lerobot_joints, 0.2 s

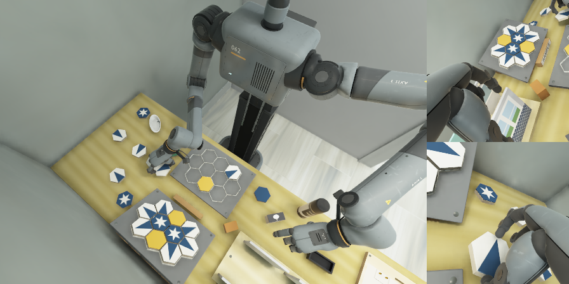R joints 3 12 -35 102 -26 -82 71, 517 -150 969, 5 -3 -100, 84 -53 6, 38, tips 18 9 118, 27 82 116, 6 45 63, -14 42 57. L joints 50 117 -67 120 135 -34 -44, 466 400 1168, 3 -5 -100, -77 64 -5, 53, tips 17 0 124, 28 -94 125, 6 -44 75, -13 -40 67. Torso joints 849. Base. Camera 649 210 1845, -39 -26 -89, -60 80 3
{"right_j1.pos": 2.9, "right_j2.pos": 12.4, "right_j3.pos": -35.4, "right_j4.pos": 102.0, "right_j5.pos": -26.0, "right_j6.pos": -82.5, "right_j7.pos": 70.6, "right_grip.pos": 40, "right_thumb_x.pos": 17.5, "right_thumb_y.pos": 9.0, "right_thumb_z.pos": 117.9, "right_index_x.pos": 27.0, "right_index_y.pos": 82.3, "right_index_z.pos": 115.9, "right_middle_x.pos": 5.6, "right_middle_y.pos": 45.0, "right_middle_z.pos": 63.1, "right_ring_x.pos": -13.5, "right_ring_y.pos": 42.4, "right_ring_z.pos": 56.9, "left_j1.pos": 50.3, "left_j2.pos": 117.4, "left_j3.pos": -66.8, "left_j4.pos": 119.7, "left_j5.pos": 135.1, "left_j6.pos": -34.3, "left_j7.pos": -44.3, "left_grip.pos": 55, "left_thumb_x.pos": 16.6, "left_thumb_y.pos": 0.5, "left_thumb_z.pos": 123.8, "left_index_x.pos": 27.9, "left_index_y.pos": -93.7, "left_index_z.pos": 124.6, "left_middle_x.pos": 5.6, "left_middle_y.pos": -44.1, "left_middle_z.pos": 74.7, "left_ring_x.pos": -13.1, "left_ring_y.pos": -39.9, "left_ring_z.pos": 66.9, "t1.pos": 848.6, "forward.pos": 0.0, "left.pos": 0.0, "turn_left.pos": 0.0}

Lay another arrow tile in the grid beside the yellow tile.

{"right_j1.pos": 4.5, "right_j2.pos": 12.2, "right_j3.pos": -43.9, "right_j4.pos": 102.1, "right_j5.pos": -27.4, "right_j6.pos": -88.9, "right_j7.pos": 78.7, "right_grip.pos": 24, "right_thumb_x.pos": 18.5, "right_thumb_y.pos": 16.9, "right_thumb_z.pos": 117.6, "right_index_x.pos": 26.0, "right_index_y.pos": 74.4, "right_index_z.pos": 114.6, "right_middle_x.pos": 5.6, "right_middle_y.pos": 45.0, "right_middle_z.pos": 63.0, "right_ring_x.pos": -13.3, "right_ring_y.pos": 41.7, "right_ring_z.pos": 57.3, "left_j1.pos": 50.3, "left_j2.pos": 117.4, "left_j3.pos": -66.9, "left_j4.pos": 119.7, "left_j5.pos": 135.2, "left_j6.pos": -34.2, "left_j7.pos": -44.4, "left_grip.pos": 54, "left_thumb_x.pos": 16.7, "left_thumb_y.pos": 0.0, "left_thumb_z.pos": 123.6, "left_index_x.pos": 27.5, "left_index_y.pos": -93.8, "left_index_z.pos": 124.5, "left_middle_x.pos": 5.6, "left_middle_y.pos": -44.2, "left_middle_z.pos": 74.2, "left_ring_x.pos": -13.3, "left_ring_y.pos": -40.3, "left_ring_z.pos": 66.4, "t1.pos": 849.3, "forward.pos": 0.0, "left.pos": 0.0, "turn_left.pos": 0.0}
